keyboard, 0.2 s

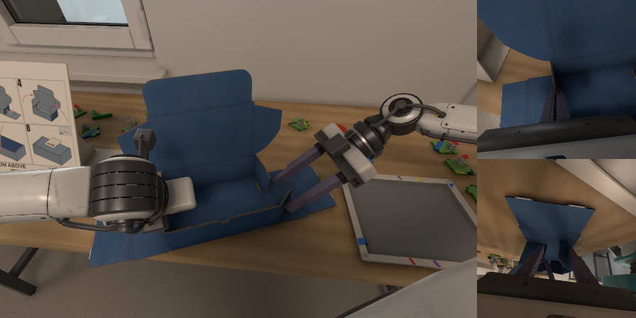R 103 405 297, -74 64 -19, 25 0 -97, 64. L -151 423 266, -12 88 46, 97 0 26, 2. Base. Camera 444, 0 71 70, 100 0 0

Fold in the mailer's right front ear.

R> a29 r1 w1 x1 L> x2
